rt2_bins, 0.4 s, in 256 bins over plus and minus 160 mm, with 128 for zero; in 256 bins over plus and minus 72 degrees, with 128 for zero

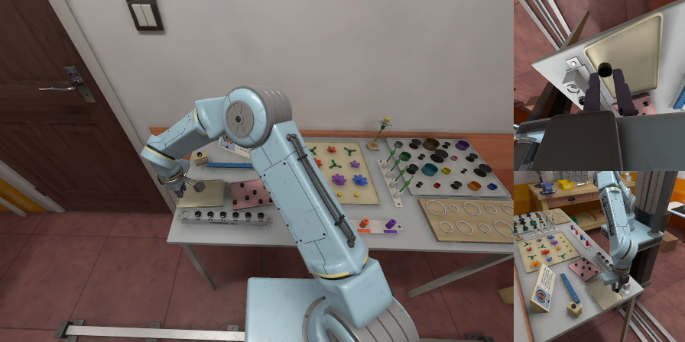R 430 446 68, 0 0 -100, 99 -15 0, 18. Base. Camera 16 186 697, 63 1 -77, 2 -100 0

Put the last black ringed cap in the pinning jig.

0 101 121 137 128 128 54 194 128 128 128
